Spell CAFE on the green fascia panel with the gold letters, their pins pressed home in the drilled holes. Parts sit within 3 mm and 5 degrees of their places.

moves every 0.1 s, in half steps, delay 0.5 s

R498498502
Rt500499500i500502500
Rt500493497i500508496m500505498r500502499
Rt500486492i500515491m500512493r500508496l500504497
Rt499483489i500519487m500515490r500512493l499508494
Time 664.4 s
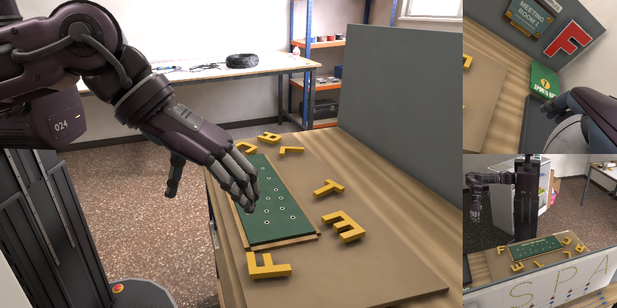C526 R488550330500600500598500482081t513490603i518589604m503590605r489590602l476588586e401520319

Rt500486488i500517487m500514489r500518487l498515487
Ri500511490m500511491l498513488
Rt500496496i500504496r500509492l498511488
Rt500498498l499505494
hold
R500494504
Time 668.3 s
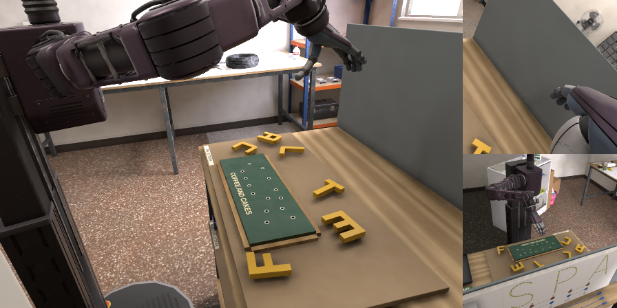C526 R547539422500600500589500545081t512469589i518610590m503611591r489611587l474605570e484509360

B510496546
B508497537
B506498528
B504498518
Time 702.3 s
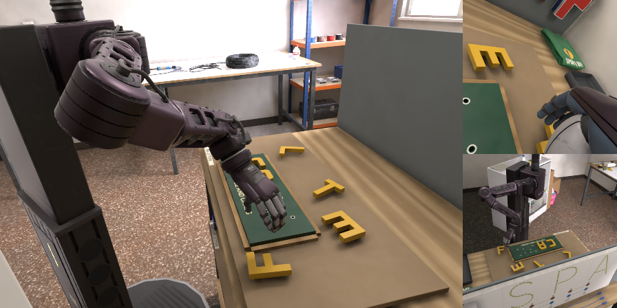C526 R508599377500600500568500426066t513500605i517579606m503579605r489579602l477580590e461521345

R500530478500530500500e534500517
R500524486500518500500e524504514
R500514496498508500500
hold
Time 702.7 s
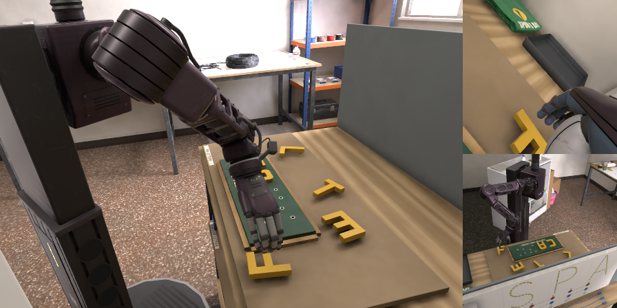C526 R508601367500600500531500405066t513500605i517579606m503579605r489579602l477580590e471512349

hold
hold
R500508502
R500518500
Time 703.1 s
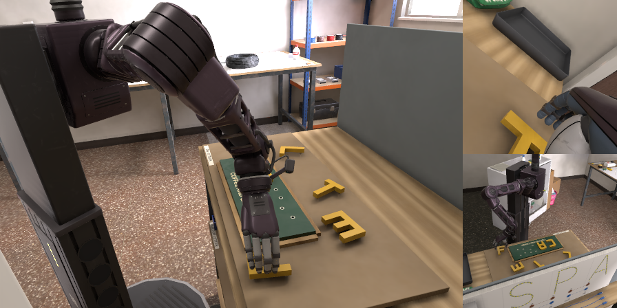C526 R508607361500600500508500400066t513500605i517579606m503579605r489579602l477580590e478512352

R500524500502500500500
R500522502
R500514502
hold
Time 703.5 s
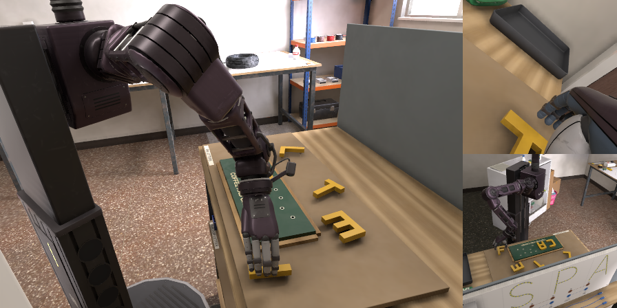C526 R508608361500600500507500400066t513500605i517579606m503579605r489579602l477580590e479512353

hold
hold
R498502504498500502500t500511500i500490500m500488500r500489500l500490502
R498504504r500488500l500489502
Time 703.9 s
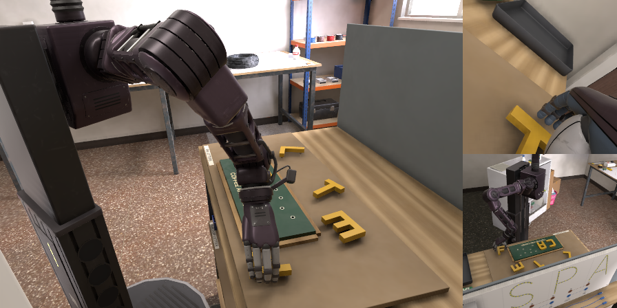C526 R508612361500600501507501400066t513500605i517579606m503579605r489579602l477580590e481514354

Rt500510500i500491500m500488500r500489500l500488501
Rt500509500i500491500m500488500r500488500l500488500
Rt500498500i500489500m500499500r500488500l500488500
R498496502i500487499m501501499r500501500l500495500
R500482504500498500500t499509499i500498499m501498499r500498499l500501500
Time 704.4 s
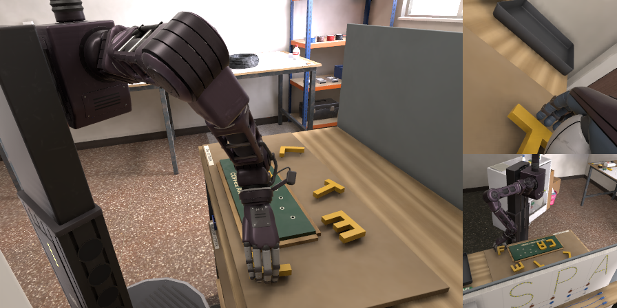C526 R508613361500600500507500400051t513507605i517571606m503570606r489571602l477572592e483515355

R500466504498496500500t500523497i500498498m500494498r501498499l500503500
R500452512498486500500t502531495i500494498m500492499
R500446520500472500500t502526495i500490498e478462492
R501448532500454500500t501526495i500486498m500490498l500497500
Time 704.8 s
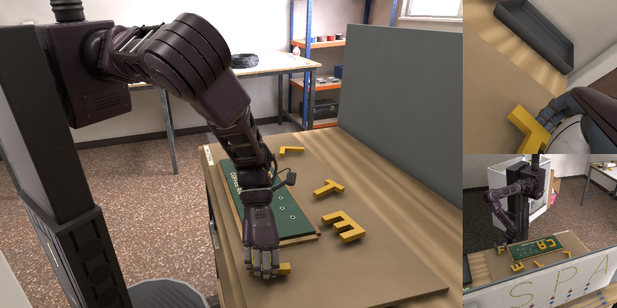C526 R508613361499600500507500400047t513505605i517562606m503565606r489562603l477559592e483515355

R503458538500442500500t500525495
R503476546500432500500t499525495
R503490548502428500500
R503498550502426500500
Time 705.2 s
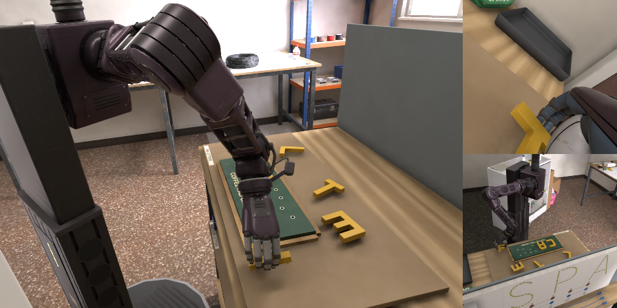C526 R508605363499600499516500401043t514510605i517565605m503565605r489564603l477562592e478510353

R503500548500426500500
R503500548500426500500
R503500548500426500500
R503500550500426500500
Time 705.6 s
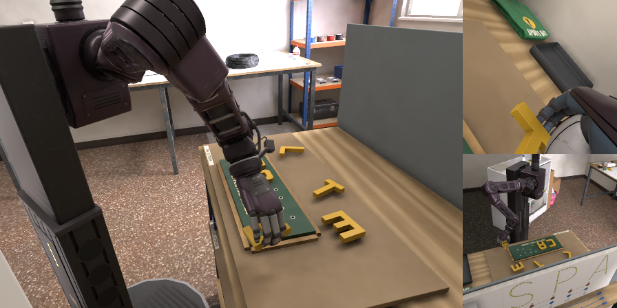C526 R509599370500600499551499414042t514510605i518565605m503564605r490564603l477559592e476505352

R503498550500426500500
R503498550502426500500
R503498548502426500500t498525495m501490498
R503500548500426500500
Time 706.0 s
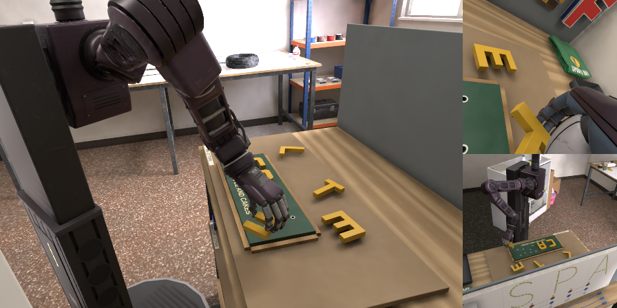C526 R510600380500600499589500455042t514510605i518565606m503564605r490564603l477559592e475502353

R503500548500426500500
R505500548500426502500
R505498550500426502500
R503498550500426500500
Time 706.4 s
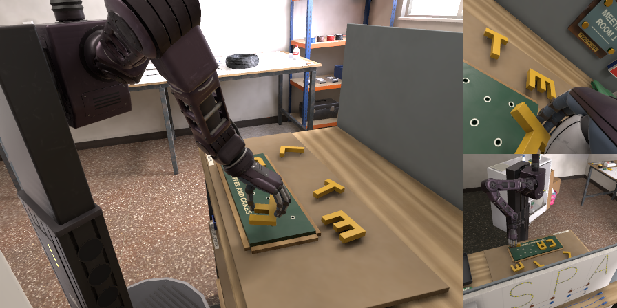C526 R510599389500600500600500504042t514510605i518565606m503564605r490564603l477559592e475499353

R503500550502426500500
R503500550502426500500
R503498548500426500500
R503498550500426500500
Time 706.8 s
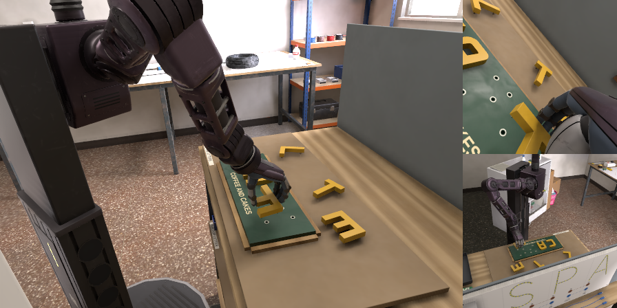C526 R511600398499600499586501552042t513509605i518564606m504564606r490564603l477559592e476499354

R503500548500426502500
R503508548500430502500
R503516544500434500500
R503526540502444500500
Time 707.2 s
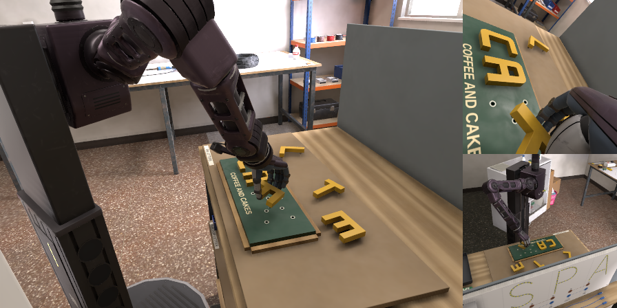C526 R512600407500600499549501587042t513509605i518564606m504564606r490564603l477559592e480501356

R501532532502454500500
R500530522500468500500
R498524512500482500500
R498514508
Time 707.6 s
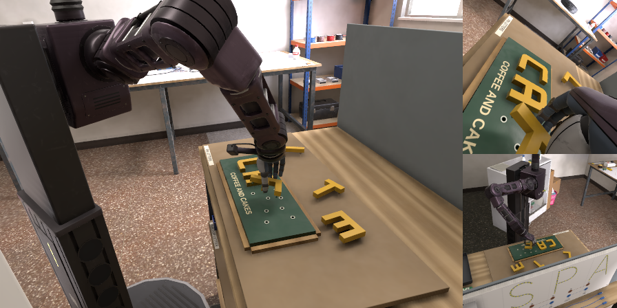C526 R513601416500600499503501600042t513509605i518564606m504564606r490564603l477559592e487507360

R498504504500498500500
hold
hold
hold
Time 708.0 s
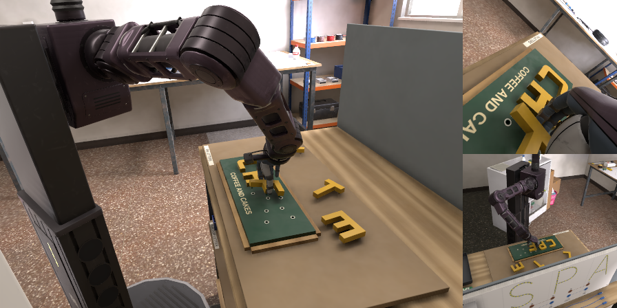C526 R513607420500600500479500598042t513509605i518564606m504564606r490564603l477559592e493514363

R498502502500500494500
R496504500504496482500
R496504500504496480500
R498504500
R500504502
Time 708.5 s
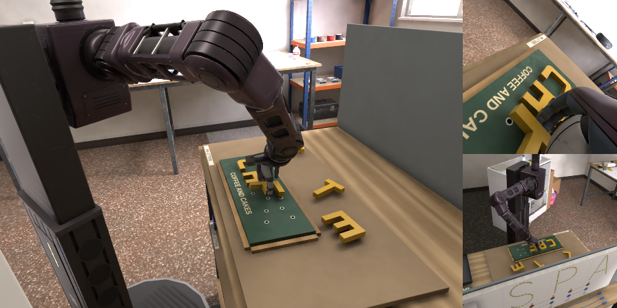C526 R513608421500600500478500597042t513509605i518564606m504564606r490564603l477559592e494515364

R500506502500500500500t501526495i499488498m500490497r500496499
R500506502
R500508502
R498510502500500500500
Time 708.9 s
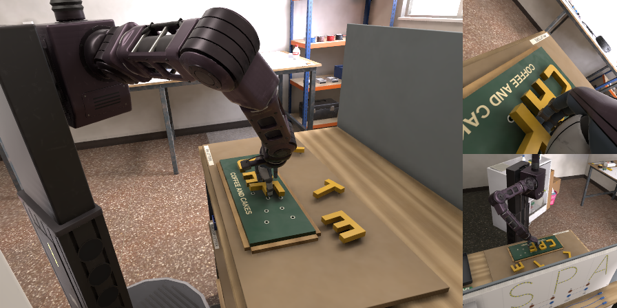C526 R513608421510600502476501597042t513509605i518564606m504564606r490564603l477559592e492514363

R498510502
R498508500
hold
hold
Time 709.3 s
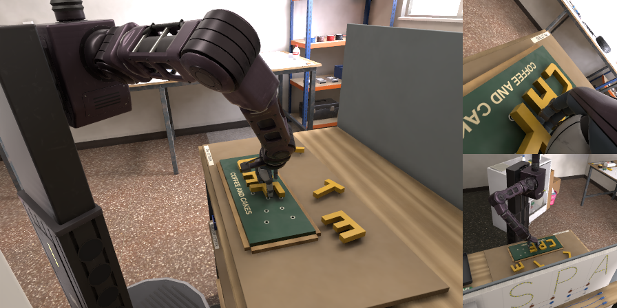C526 R513610421510599502476500597042t513509605i517564606m503564606r489564602l477559592e493515363

hold
R500506502t502540487i500480495m501486495r500495499
R500512502t505552476i500472491m501482493r500493498
R500518500t505553475
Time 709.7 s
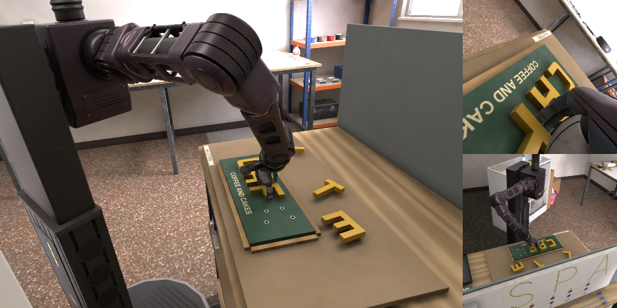C526 R513611421510599502476500597042t513509605i517564606m503564605r489564602l477559592e493516363

R500522500t505554474i500471490m500480494l500499500
R500528502t506553474i500469489m500481495r501493499
R500532502
hold
R496530498
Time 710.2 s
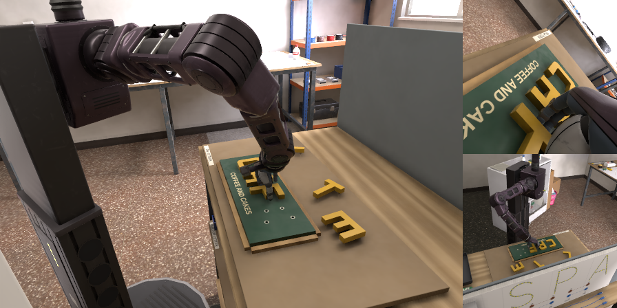C526 R513611421511599503476500597041t513510604i517564605m504564605r489563601l477559592e494516364

R496518496t505556473i492473490r500494499
R496506496
R498500496
R498494498
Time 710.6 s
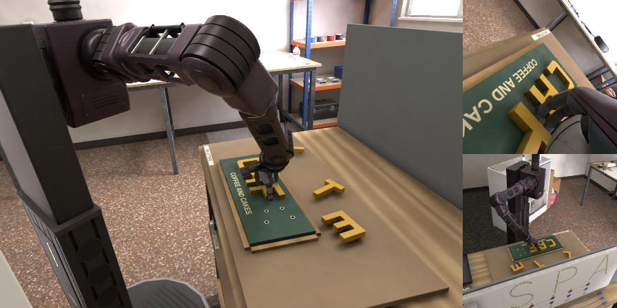C526 R514612421511599503477499597041t514508605i525561605m504562605r490562601l477558592e494517364

R498494500
hold
hold
hold
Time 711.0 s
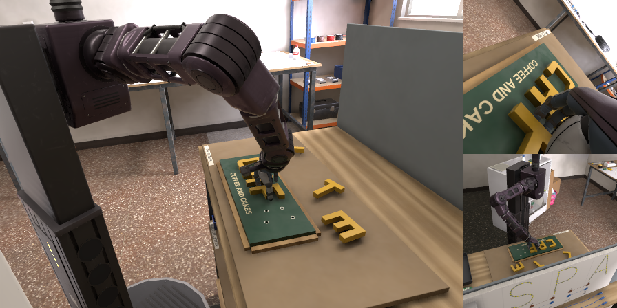C526 R513611421510599502476500597041t514509604i523563605m503563605r489563602l477558592e494516364

R498504502
R498510502
R498516502
R500522502
R500528502
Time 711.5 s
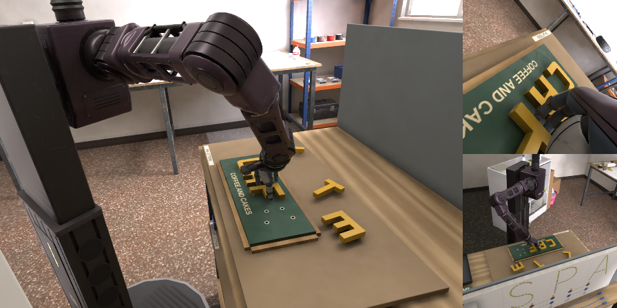C526 R513611421510599502476500597041t514509604i522563605m503563605r489563602l477558592e493516363

R500532502
hold
R502532500
hold
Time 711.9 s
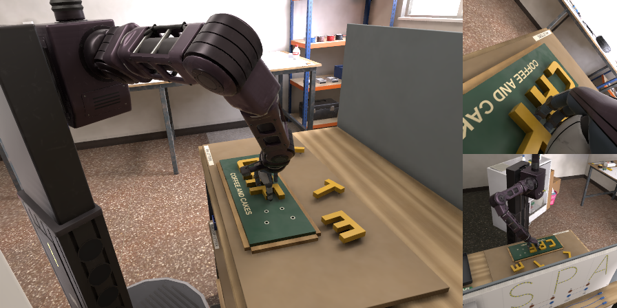C526 R513611421510599503476500597041t514509604i522563605m503563605r489563602l477558592e494516364

hold
R500520500
R500506500
R500500502
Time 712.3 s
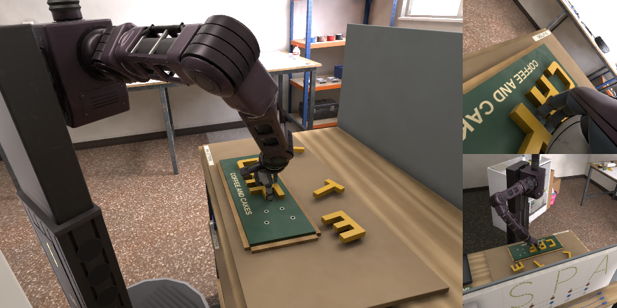C526 R513612421510599503476499597041t513508604i522562605m503562605r489562602l477558592e494517364

R500494502
R500494502
hold
hold
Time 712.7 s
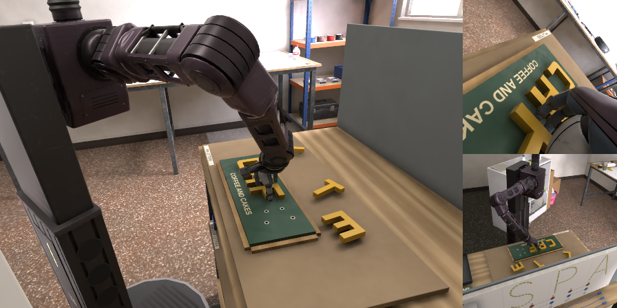C526 R513611421510599503476499597041t513509604i522562605m503562605r489562602l477558592e494516364

hold
hold
Rt502531493i496484497m501490498r500496499
Rt499500500i500499500m500499500r500499500
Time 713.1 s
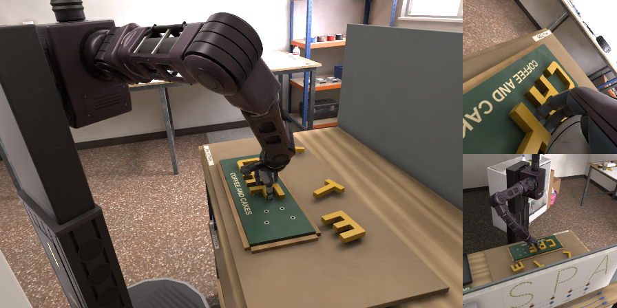C526 R513611421510599502476500597041t514509604i522563605m503563605r489563602l477558592e493516363

Rt500498500i501502500m500502500r500502500l500502500
Rt500496500i502504500m500504500r500505500l500505500
Rt500492499i500510500m500510500r500511500l500515500
Rt499490499i497516500m500515499r500514500l500516500
Rt499496500i496510500m500509500r500508500l501512499
Rt499501500i496502499m500503499
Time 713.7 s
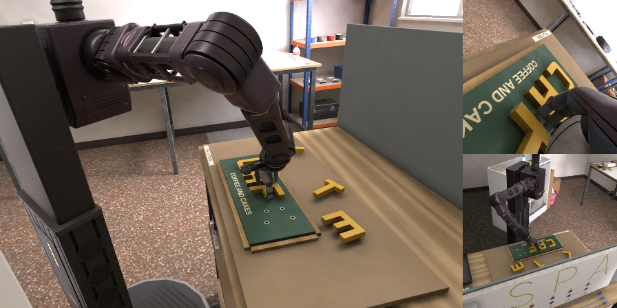C526 R513611421510599502476500597044t514507604i522564606m503563606r489563602l477558592e493515363

Rt499504501l500502499
hold
R498500502498500502500t500502500
R498500502498504508500l500501500
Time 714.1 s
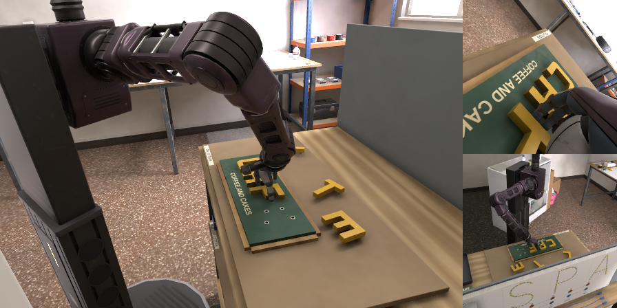C526 R513611421510599502476500597065t514498604i521577606m503575606r489575602l476574592e493515363

R500498502496506512500t500501500
R500498502496506514500
R500500502498504512500
hold
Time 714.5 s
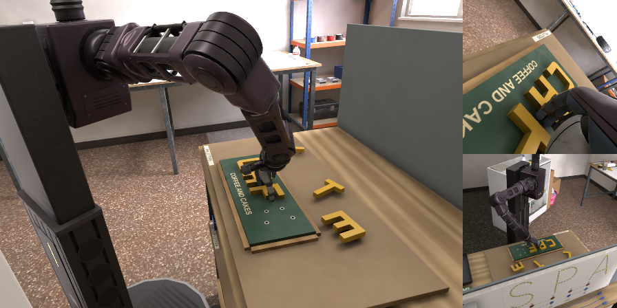C526 R513611421510599502476500597062t512501604i518576605m503576605r489576602l477576591e493515363

hold
hold
R498498502t500505500i499493501m500495501r500495500l500495501
hold
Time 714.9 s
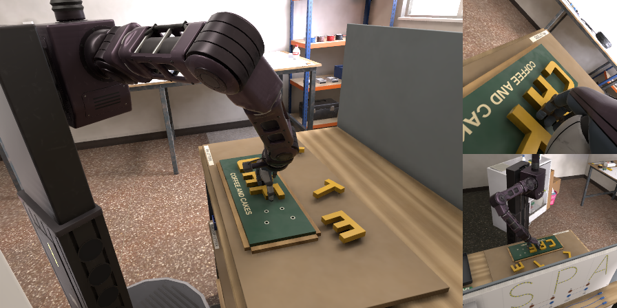C526 R513610420502600500479500598061t512503604i518576605m503576605r489576602l477577591e495516364

Rm500495500r500495500l500494500
Rt500504500i500496500m500495500r500495500l500496500
Rt500504500i500496500m500495500r500495500l500496500
Rt501500500i500495500m500495500r500495500l500495500
Rt500499500i500495500m500495500r500495500
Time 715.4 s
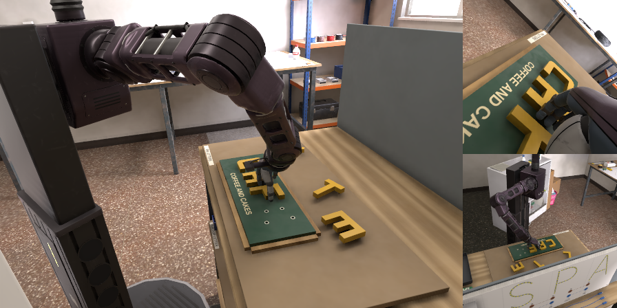C526 R513611420500600500480500598059t512503605i518575605m503575605r489575602l477576591e495516365

Ri500500499m500494500r500495500l500496500
Rt500501500i500499500m500499500r500494500l500495500
Rt501523497i500489498m500496498r501498500
Rt504543487i500478494m501490496r501495499
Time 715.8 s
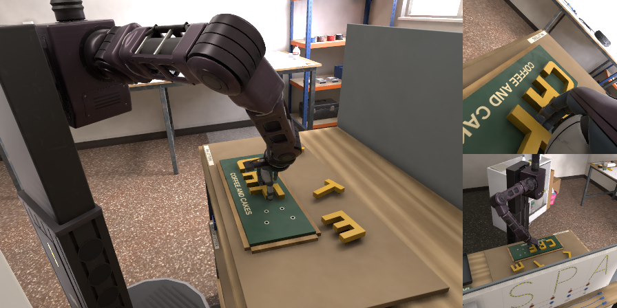C526 R513610420500600500480500598046t512508605i517567606m503567606r489568602l477569592e495516365

Rt506554476i499471490m501485495r501492498
hold
Rt506552475i500468489m500482495l500497500
Rt506552475
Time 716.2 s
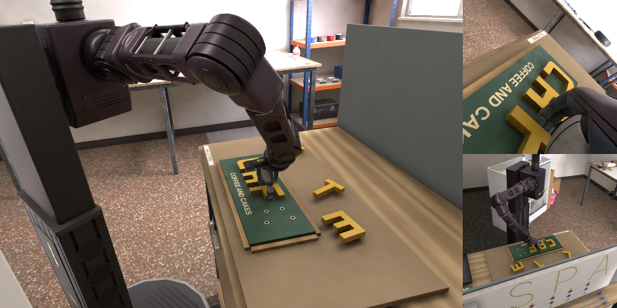C526 R513610421500600500479500598046t513506605i517565605m503564606r489564602l477563592e495516365

Ri503468489
hold
hold
R500502502
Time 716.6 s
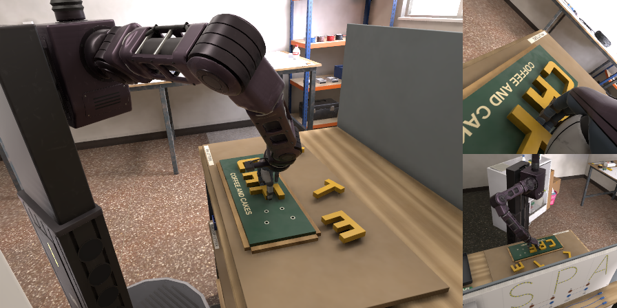C526 R513611420500600500479500598041t513510604i515564605m503564605r489564602l477561592e495516365

R498508502
R498514502
R498520502
R498526502
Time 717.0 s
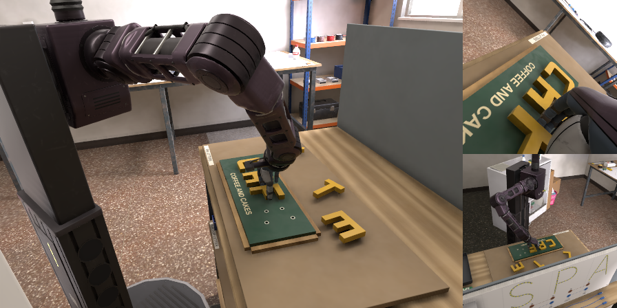C526 R513610420500600500479500598041t513510605i515564605m503564605r489564602l477558592e495516365

R500530502
R500530502
hold
R500522500
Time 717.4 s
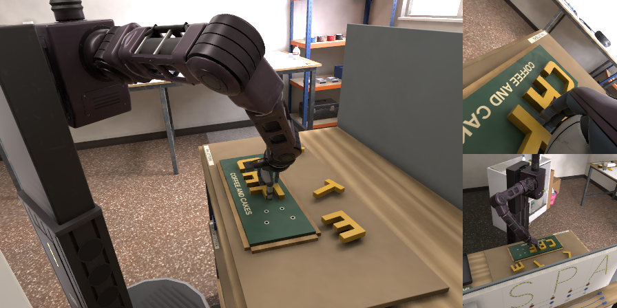C526 R513611420501600500479500598041t513510605i516564605m503564605r489564602l477558592e495516365

R500510500
R500500500e494504492
R500494500e492500492
R498492500
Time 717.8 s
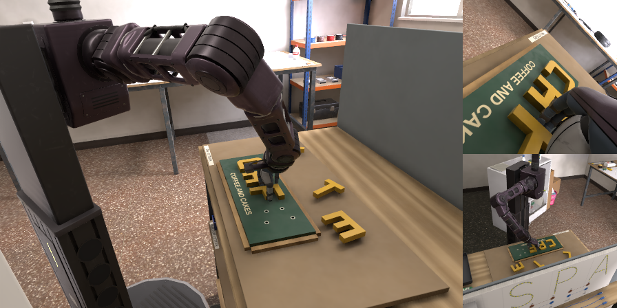C526 R513612421501600501479499598041t513509604i516563605m503563605r490563602l477558592e495517365

hold
hold
R498492502
hold
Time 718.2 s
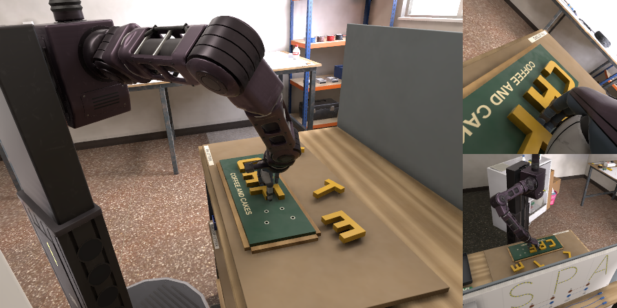C526 R513611421500600501479499598041t513509604i516563605m503563605r490563602l477558592e495517365

hold
hold
R498492500
R498490500
